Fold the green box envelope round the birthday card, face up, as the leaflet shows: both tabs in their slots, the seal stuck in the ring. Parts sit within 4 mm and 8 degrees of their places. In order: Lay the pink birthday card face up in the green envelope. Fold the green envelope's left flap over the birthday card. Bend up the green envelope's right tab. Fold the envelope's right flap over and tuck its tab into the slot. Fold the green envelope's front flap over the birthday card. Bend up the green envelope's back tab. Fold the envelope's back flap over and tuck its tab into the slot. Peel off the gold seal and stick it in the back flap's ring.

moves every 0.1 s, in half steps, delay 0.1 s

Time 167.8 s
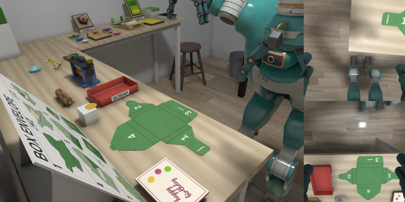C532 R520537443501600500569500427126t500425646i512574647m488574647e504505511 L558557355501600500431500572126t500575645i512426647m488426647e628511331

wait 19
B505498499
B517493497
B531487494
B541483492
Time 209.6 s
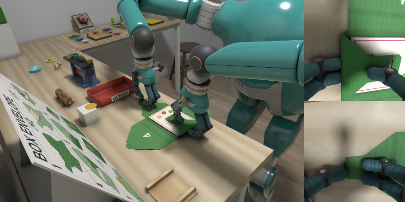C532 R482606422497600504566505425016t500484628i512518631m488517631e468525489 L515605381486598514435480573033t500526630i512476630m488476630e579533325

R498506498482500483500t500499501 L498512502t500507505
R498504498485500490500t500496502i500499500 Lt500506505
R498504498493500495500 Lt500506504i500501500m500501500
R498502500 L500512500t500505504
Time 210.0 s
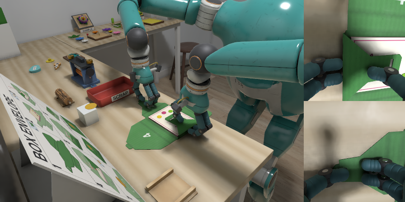C532 R482607421505600494565492425017t500483629i512518631m488517631e469526495 L515605381487598514435480573033t500527631i512477630m488477630e579532325

R493494505498500498500 Lm500500501
R490490511499500496500 Lt500504503i500499500m500499500
R488494513497500496500 Lt500503503i500499501m500499501
R488500513
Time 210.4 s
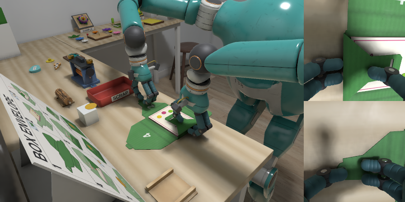C532 R481605423508599492565489425018t500482629i512517631m488517631e470526499 L515605381487598514435481573034t500527630i512476630m488476630e579532325

L500510500t500503503
Lt500502503
R498500500 L500512500
Lt500502502
Lt500502502
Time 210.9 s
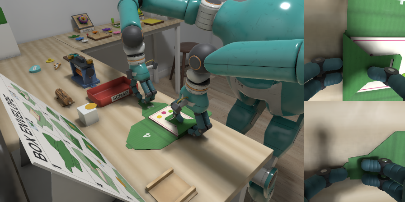C532 R480605424508599491565488425018t500482629i512517631m488517631e470526500 L515605381487598514435481574033t500527630i512476631m488476631e579532325

R498496500502500502500
R498492502505500505500e501486494 Lt500501502
R496494503507500505500
R493498505507500505500 Lt500501502
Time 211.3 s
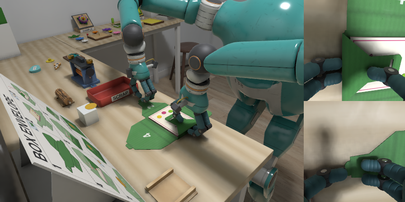C532 R479604424505600494565492425018t500482629i512517631m488517631e470524499 L515605381487598514435481574033t500526630i512476631m488476631e579532325

R493502505
hold
Lt500501502
Li500499500
